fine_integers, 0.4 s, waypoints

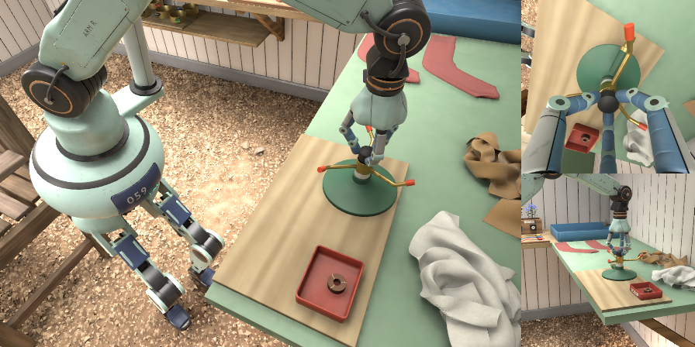R 519 257 941, 0 -1 -100, 99 11 0, 25, tips 0 -20 146, 18 10 145, -17 11 146. Base. Camera 656 -232 1417, -44 51 -74, 80 60 -6
51865,25705,94144,20933,23401,-88,2515,0,-2047,14565,1843,995,14532,-1737,1053,14555,0,0,0

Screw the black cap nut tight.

51848,25719,94230,29424,11106,-38,1027,0,-347,13665,-322,-89,13341,262,-347,13255,1,0,0
